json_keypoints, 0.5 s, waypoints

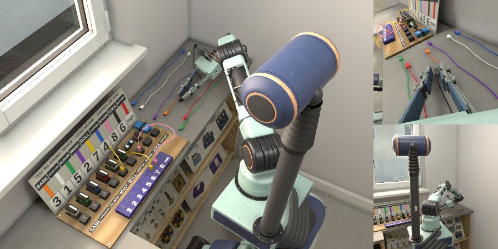R 511 -250 32, 20 84 -49, 97 -24 0, 19. Base. Camera -216 727 1187, 40 -54 -74, -81 -59 0
{"arm": {"points": [486.7, -351.6, 90.9, 492.2, -245.6, 31.6, 530.1, -254.8, 31.5]}, "base": [0.0, 0.0, 0.000]}

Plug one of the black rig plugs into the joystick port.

{"arm": {"points": [486.9, -349.7, 78.7, 492.6, -244.1, 18.7, 530.4, -253.4, 18.6]}, "base": [0.0, -0.1, 0.000]}
